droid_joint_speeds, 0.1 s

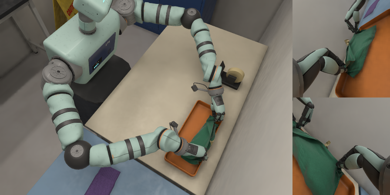R joints 84 57 -70 89 52 -46 77, 706 -140 52, 31 20 -93, 92 17 34, 0, tips 9 40 104, 15 39 104, 1 42 107. L joints 99 46 -85 76 88 -32 28, 696 37 52, 19 -17 -97, -73 63 -26, 0, tips 13 -32 105, 15 -42 105, 4 -38 105. Torso joints 150. Base. Camera 654 -457 883, -28 44 -85, 85 52 -1

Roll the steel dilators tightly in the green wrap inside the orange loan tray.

[0.00, 0.00, 0.00, 0.00, 0.00, 0.00, 0.00, 1.00, 0.000, 0.000, 0.000, 0.000, 0.000, 0.000, 0.000, 0.000, 0.000, 0.00, 0.00, 0.00, 0.00, 0.00, 0.00, 0.00, 0.89, 0.000, 0.059, 0.010, 0.003, -0.078, 0.011, -0.005, -0.046, 0.005, 0.000, 0.000, 0.000, 0.00]
